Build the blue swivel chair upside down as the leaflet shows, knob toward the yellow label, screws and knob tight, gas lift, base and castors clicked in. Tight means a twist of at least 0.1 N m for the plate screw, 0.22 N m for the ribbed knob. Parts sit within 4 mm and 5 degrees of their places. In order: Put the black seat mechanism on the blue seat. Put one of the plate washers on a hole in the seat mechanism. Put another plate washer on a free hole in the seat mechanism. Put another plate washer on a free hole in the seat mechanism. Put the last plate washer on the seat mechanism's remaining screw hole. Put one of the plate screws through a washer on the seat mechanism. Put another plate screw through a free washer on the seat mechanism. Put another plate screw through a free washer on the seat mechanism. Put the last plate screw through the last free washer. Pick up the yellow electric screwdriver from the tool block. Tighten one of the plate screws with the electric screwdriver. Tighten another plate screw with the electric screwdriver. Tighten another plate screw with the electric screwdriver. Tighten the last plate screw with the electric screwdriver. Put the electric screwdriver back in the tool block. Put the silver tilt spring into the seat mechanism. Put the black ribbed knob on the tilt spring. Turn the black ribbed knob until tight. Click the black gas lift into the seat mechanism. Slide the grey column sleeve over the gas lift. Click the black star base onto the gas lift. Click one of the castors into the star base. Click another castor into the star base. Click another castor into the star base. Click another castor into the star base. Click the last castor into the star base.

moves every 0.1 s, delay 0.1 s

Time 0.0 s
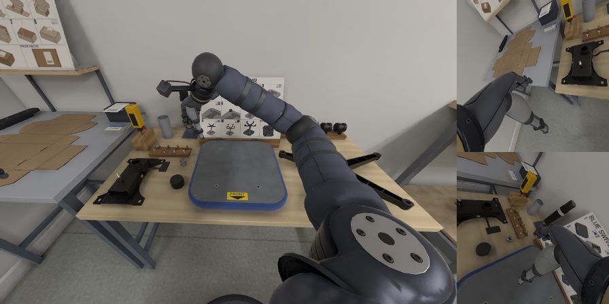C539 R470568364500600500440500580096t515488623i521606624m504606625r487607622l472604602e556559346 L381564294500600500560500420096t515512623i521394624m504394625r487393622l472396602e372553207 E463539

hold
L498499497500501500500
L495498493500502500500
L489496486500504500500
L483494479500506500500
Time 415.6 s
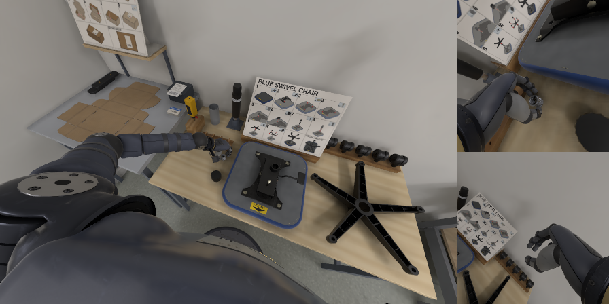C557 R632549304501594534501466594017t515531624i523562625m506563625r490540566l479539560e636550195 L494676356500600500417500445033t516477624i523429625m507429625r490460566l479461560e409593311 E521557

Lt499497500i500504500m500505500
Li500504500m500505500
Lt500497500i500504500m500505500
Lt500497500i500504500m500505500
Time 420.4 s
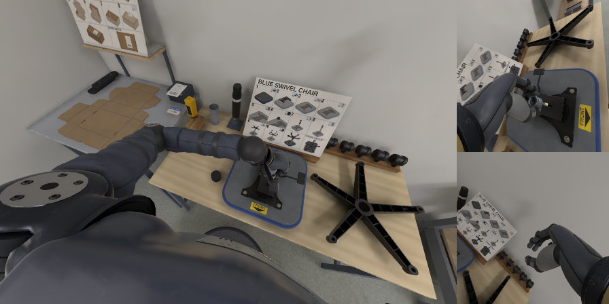C557 R632549304501594534501466594017t515531624i523562625m506563625r490540566l479539560e636550195 L543632308500600500405500469020t515473624i524439625m506437625r490457556l478459551e442596323 E521557

L501512499499500499500
L501513498
L500517499
L500520500
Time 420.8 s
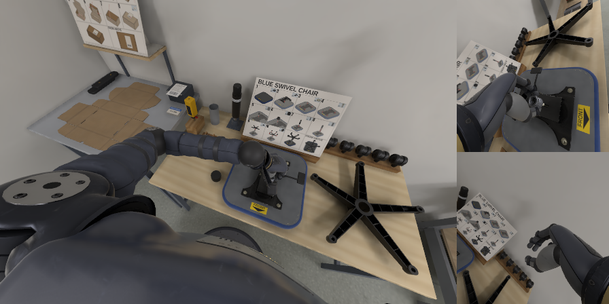C557 R632549304501594534501466594017t515531624i523562625m506563625r490540566l479539560e636550195 L543637308501600499405500468020t515473624i524439625m506437625r490457556l478459551e442598321 E521557

L500522500
L500522500t501493499
L500519499
L500515500
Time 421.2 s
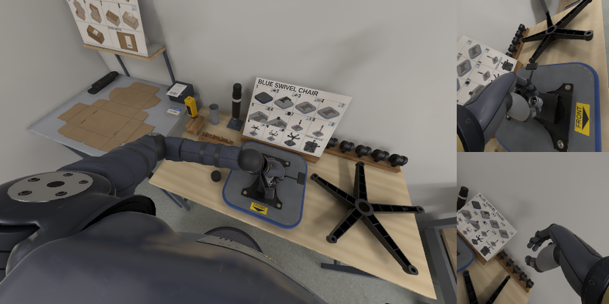C557 R632549304501594534501466594017t515531624i523562625m506563625r490540566l479539560e636550195 L543647308501600499405500469020t515473624i524439625m506437625r490457556l478459551e441602318 E521557

L500509500
L499506500
hold
hold
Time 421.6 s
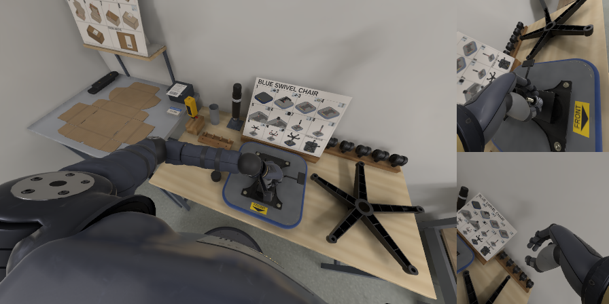C557 R632549304501594534501466594017t515531624i523562625m506563625r490540566l479539560e636550195 L543651308501600499405500469020t515473624i524439625m506437625r490457556l478459551e440604317 E521557

hold
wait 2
Lt500497499m500503499
Lt500501500i500501500m500501500
Lt500501500i500498500m500498500
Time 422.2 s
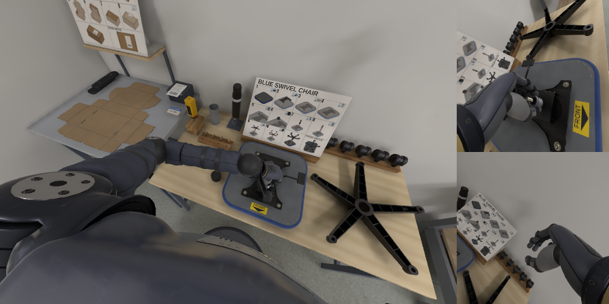C557 R632549304501594534501466594017t515531624i523562625m506563625r490540566l479539560e636550195 L543652308501600499405501468021t515474624i524439625m506437625r490457556l478459551e440604316 E521557

Lt500502500i500496500m500497500
Lt500503500i500495500m500496500
Lt500507500i500490500m500491500r500501502l500501501
Li500490500m500491500r500501504l501503503
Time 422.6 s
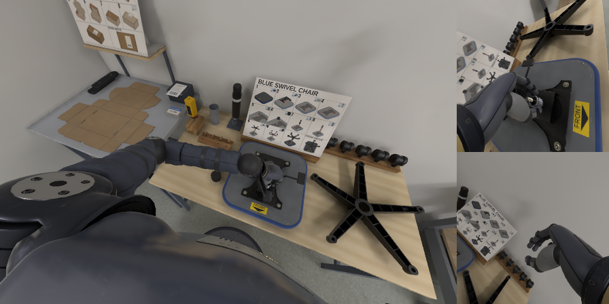C557 R632549304501594534501466594017t515531624i523562625m506563625r490540566l479539560e636550195 L543651308501600499405501468028t515477624i524434625m506433625r490457556l478459551e440604317 E521557

Ll501502505
Lm500497500r500501506
hold
Lr500501505l500500502
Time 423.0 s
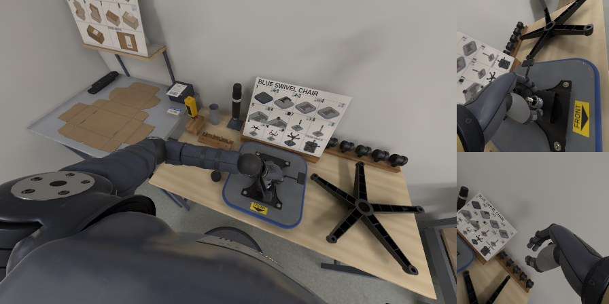C557 R632549304501594534501466594017t515531624i523562625m506563625r490540566l479539560e636550195 L543651308501600499405501468041t515482624i524425625m506425625r490459562l478461556e440604316 E521557

Lr500500502
Lr500500502l501500502
Ll501500502
hold
L500498500t500508500i500491500m500492500l500500501
L500494500t500511500i500489500m500489500l500500501
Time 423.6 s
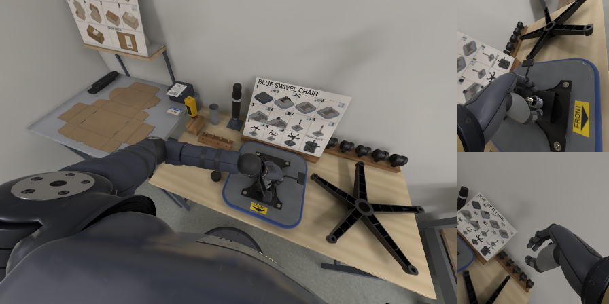C557 R632549304501594534501466594017t515531624i523562625m506563625r490540566l479539560e636550195 L543651308501600499405501468042t515482624i524425625m506425626r490460566l479461559e440604316 E521557

L500487500t500509500
L500481500i500496500
L499476500e502489510
L498472501
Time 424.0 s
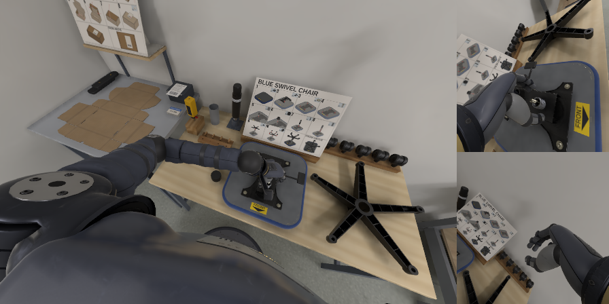C557 R632549304501594534501466594017t515531624i523562625m506563625r490540566l479539560e636550195 L543646308501600499405501468063t515492624i524414625m506414625r490460566l479461560e440602318 E521557

L492476503500499500500
L484485505500498500500
L475497508500497501500
L466507512500496501500
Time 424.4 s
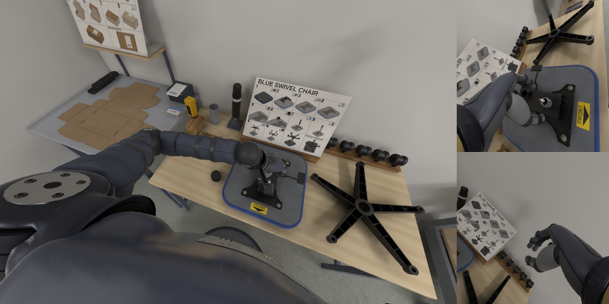C557 R632549304501594534501466594017t515531624i523562625m506563625r490540566l479539560e636550195 L540637309501600499406501467063t515493624i524414625m506414625r490460566l479461560e438598321 E521557

L459514514500495500500
L455518515500494500500
L453520515500494500500
L453521516500494500500e454485483
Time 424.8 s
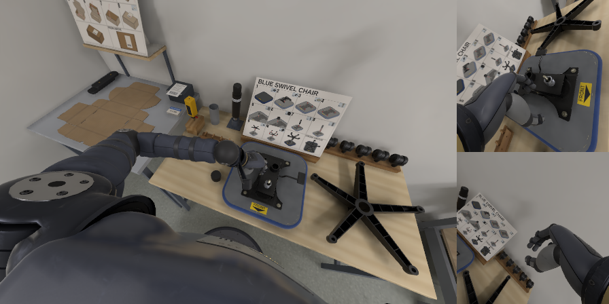C557 R632549304500594534501466594017t515531624i523562625m506563625r490540566l479539560e636550195 L523642314501600499408500460063t515493624i524414625m506414625r490460566l479461560e420596317 E521557

L453522516500494500500e458482483
L454522516500494501500
L456524515500494501500
L460527514501494500500
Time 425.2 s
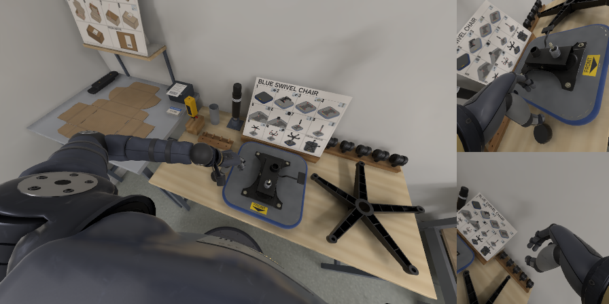C557 R632549304501594534501466594017t515531624i523562625m506563625r490540566l479539560e636550195 L503651321501600499412500452063t515493624i524414625m506414625r490460566l479461560e401589309 E521557

L467527511501495500500
L476525508500497500500
L485520505500498500500
L492514503
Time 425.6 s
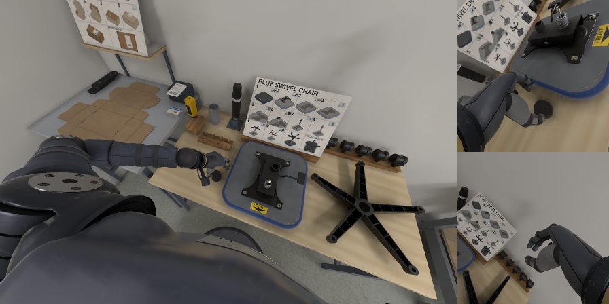C557 R632549304501594534501466594017t515531624i523562625m506563625r490540566l479539560e636550195 L488662326501600500416501446063t515493624i524414625m506414625r490460566l479461560e393585302 E521557

L497508501
hold
hold
hold
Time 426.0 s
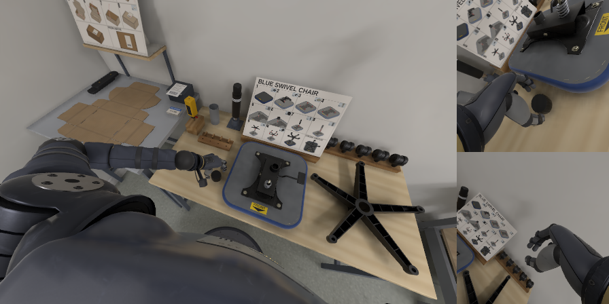C557 R632549304501594534501466594017t515531624i523562625m506563625r490540566l479539560e636550195 L486666327501600500416500445063t515493624i524414625m506414625r490460566l479461560e392586301 E521557

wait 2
L500502501
L500506502500499501500
L500511502
L500514502
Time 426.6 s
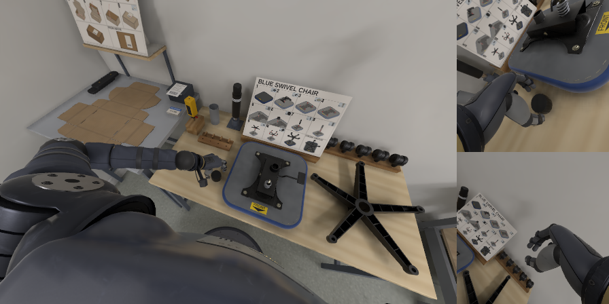C557 R632549304501594534501466594017t515531624i523562625m506563625r490540566l479539560e636550195 L486667327500600500417500445063t515493624i524414625m506414625r490460566l479461560e393587301 E521557

L500515502
L499515501
L499511500
L500506500
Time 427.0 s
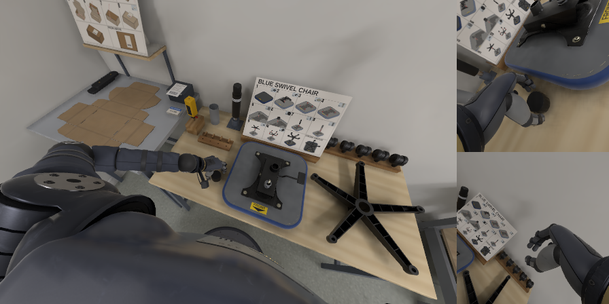C557 R632549304501594534501466594017t515531624i523562625m506563625r490540566l479539560e636550195 L486674328500600500417500444063t515493624i524414625m506414625r490460566l479461560e395590300 E521557

hold
L500501500
hold
hold
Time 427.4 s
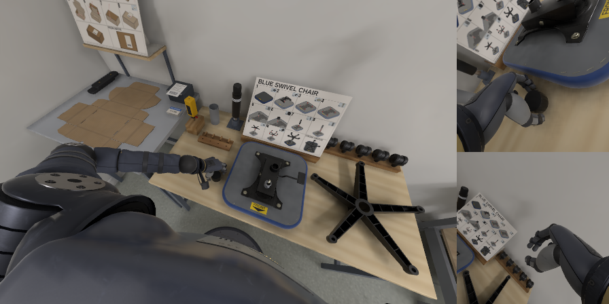C557 R632549304501594534501466594017t515531624i523562625m506563625r490540566l479539560e636550195 L486676328500600500417500444063t515493624i524414625m506414625r490460566l479461560e395591300 E521557

Lt500495500i500504500m500504500
Lt500494500i500505500m500505500
Lt500494500i500505500m500505500
Lt500495500i500505500m500505500
Lt500496500i500505500m500505500
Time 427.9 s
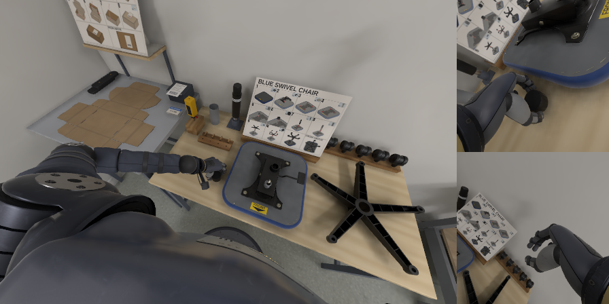C557 R632549304501594534501466594017t515531624i523562625m506563625r490540566l479539560e636550195 L486676328500600500417500444053t515487624i524419625m506419626r490460566l479461560e395591300 E521557

Lt500496500i500505500m500505500
Lt500501500i500501500m500505500
Lt500497500i500501500m500501500
Lt500491499i499503499m500503499r500500498l500500498
Lt501485498i499506499m500504498r500500497l501500497
Li499506499m500505498r500500497
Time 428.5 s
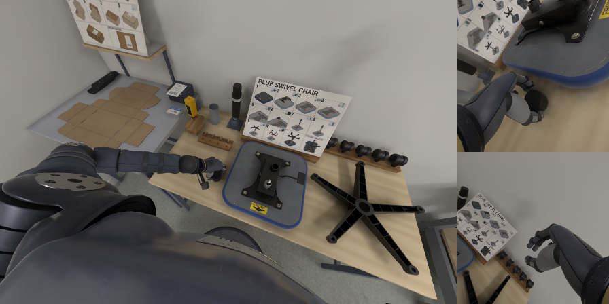C557 R632549304501594534501466594017t515531624i523562625m506563625r490540566l479539560e636550195 L486676328500600500417500444047t515485624i524423625m506423626r490460566l479461559e395591300 E521557

Lt501487498i499508499m500507498r500500497l501499497
Lr500500497
Lr500500497l500500498
Lr500500497l500500498
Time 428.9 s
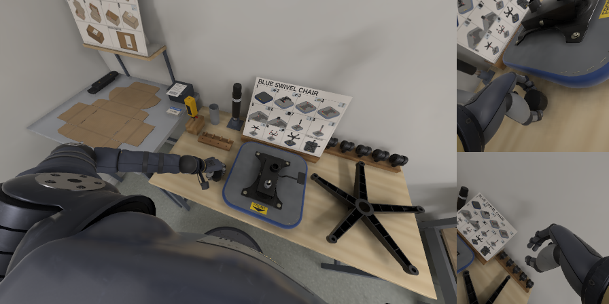C557 R632549304501594534501466594017t515531624i523562625m506563625r490540566l479539560e636550195 L486676328500600500417500444045t515484624i524423625m506423625r490460562l479460555e395591300 E521557

L500499500
L500496500r500499497l500499498
L500492500
L501485500
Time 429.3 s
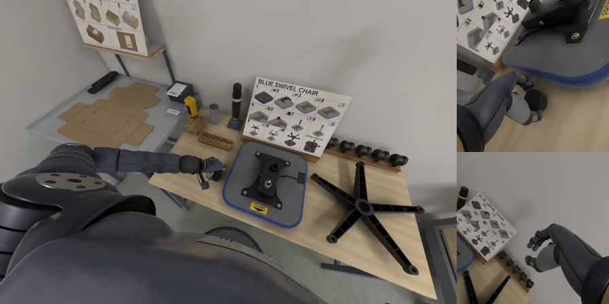C557 R632549304501594534501466594017t515531624i523562625m506563625r490540566l479539560e636550195 L486675328500600500417500444045t515484624i524423625m506423625r490460559l479460553e395591300 E521557

L503478499r500499498l500499499
L507470498e497487507
L511463496
L517458495r499498499
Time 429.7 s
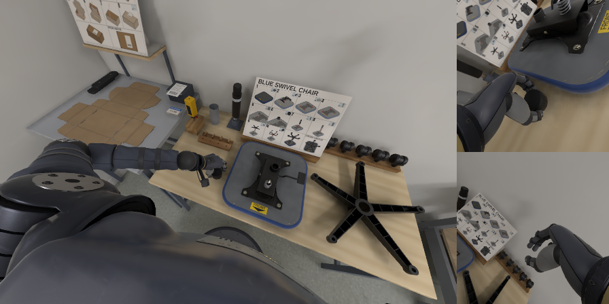C557 R632549304501594534501466594017t515531624i523562625m506563625r490540566l479539560e636550195 L487666327500600500417500444045t515484624i524424625m506423625r490458556l478459551e394587302 E521557

L522456493
L527456492
L530458491
L534461491
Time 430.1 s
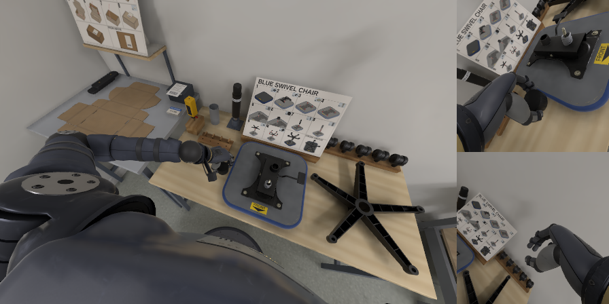C557 R632549304501594534501466594017t515531624i523562625m506563625r490540566l479539560e636550195 L496647325500600500417500444045t515484624i524424625m506424625r490457556l478459551e397585307 E521557

L537463490500501500500e535507524
L540465488e542507526
L541468487
L543471486
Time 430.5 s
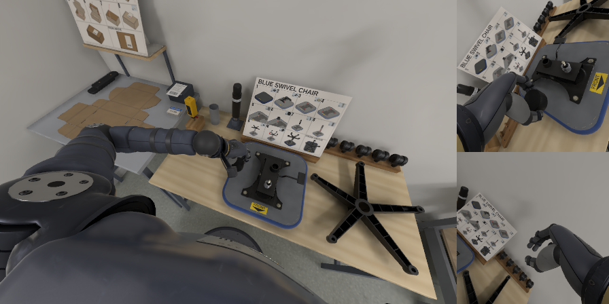C557 R632549304501594534501466594017t515531624i523562625m506563625r490540566l479539560e636550195 L512631320500600500416500445045t515484624i524424625m506424625r490457556l478459551e411588316 E521557

L543475485
L542482483
L540489483
L534496485500500499500e541504504
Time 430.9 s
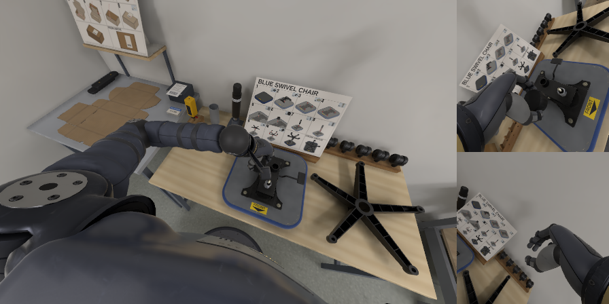C557 R632549304501594534501466594017t515531624i523562625m506563625r490540566l479539560e636550195 L530621314500600500416500445045t515484624i524424625m506424625r490457556l478459551e435592324 E521557

L525502488e529502501
L515505492e517504498
L508505496
L503504498
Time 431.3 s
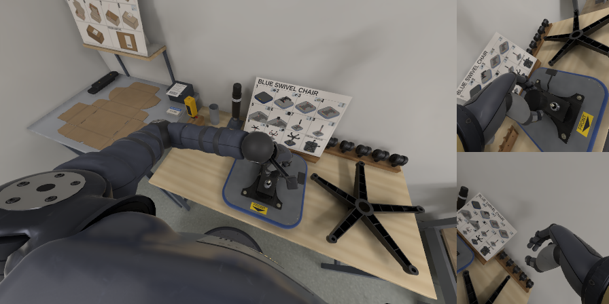C557 R632549304501594534501466594017t515531624i523562625m506563625r490540566l479539560e636550195 L542621309500600500416500445045t515484624i524424625m506424625r490457556l478459551e449594325 E521557

hold
hold
hold
hold
L499506500
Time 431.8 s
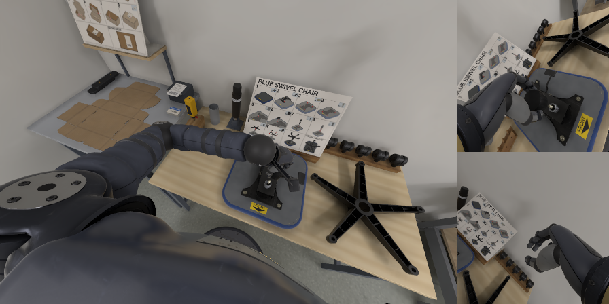C557 R632549304501594534501466594017t515531624i523562625m506563625r490540566l479539560e636550195 L543622308500600500416500445045t515484624i524424625m506424625r490457556l478459551e449594324 E521557

L499512500
L499519499
L500523499
L500525499
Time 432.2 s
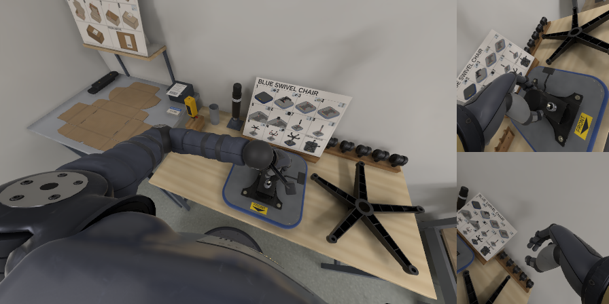C557 R632549304501594534501466594017t515531624i523562625m506563625r490540566l479539560e636550195 L543628308500600500416500445045t515484624i524424625m506424625r490457556l478459551e448597323 E521557

L499523499
L499518500
L499512500
L500507500
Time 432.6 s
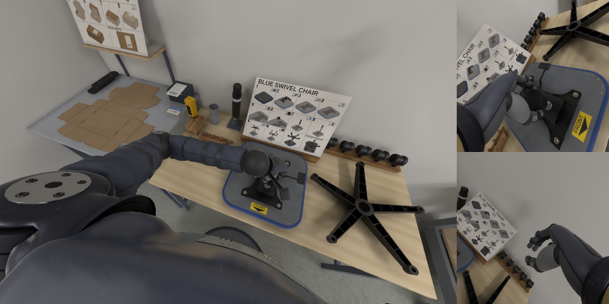C557 R632549304501594534501466594017t515531624i523562625m506563625r490540566l479539560e636550195 L543637308500600500416500445045t515484624i524424625m506424625r490457556l478459551e446601320 E521557

L500504500
hold
L500500500500500501500
hold
